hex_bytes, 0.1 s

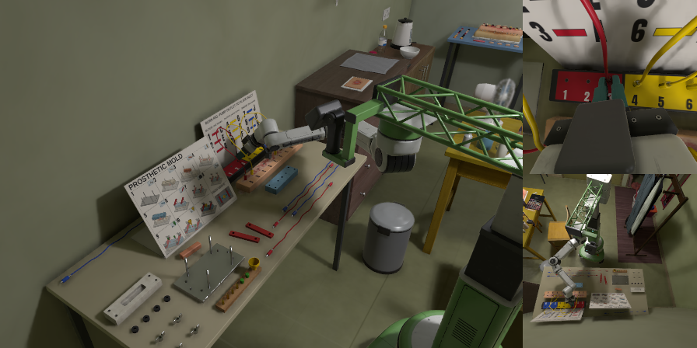R -109 1017 1619, -61 76 24, 36 -1 93, 11. Base. Camera 1086, 0 57 82, 100 1 0

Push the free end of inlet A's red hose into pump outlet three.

7F27FF814800800800FFF800800800
